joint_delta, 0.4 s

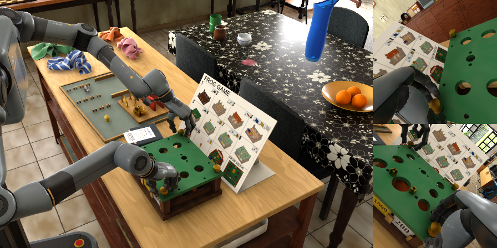R joints -6 55 -18 119 41 -52 12, 493 -296 129, -1 -1 -100, 93 37 -1, 31, tips 17 24 123, 26 71 124, 6 71 124, -13 41 60. L joints 60 35 -81 84 46 -40 41, 633 -10 130, 0 1 -100, -80 60 1, 31, tips 18 -24 123, 26 -72 124, 6 -70 125, -13 -42 59. Torso joints 767. Base. Camera 327 -1125 983, 23 78 -58, 96 -29 -1

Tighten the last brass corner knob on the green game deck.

R550580484465743539238501t500499500i501501500m500500500r500499506 L445383559457268193957501t499501500i500500500m500499500r500501506 B500500500
